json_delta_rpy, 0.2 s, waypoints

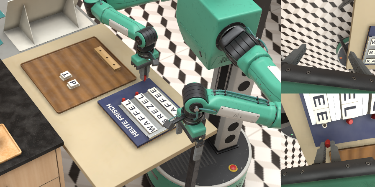R 362 -2 73, 0 0 -100, 98 20 0, 13. L 453 531 251, -1 0 -100, 0 -100 0, 110. Base. Camera 1032 1350 1421, -32 -65 -69, -91 40 4

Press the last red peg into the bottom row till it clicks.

{"right": {"position": {"x": -7.6, "y": 24.9, "z": -10.7}, "rotation": {"roll": 0.4, "pitch": 0.0, "yaw": 0.0}, "grip": 0.00}, "left": {"position": {"x": -0.1, "y": 0.1, "z": 0.0}}, "base": {"forward": 0.0, "left": 0.1, "turn_left": 0.0}}
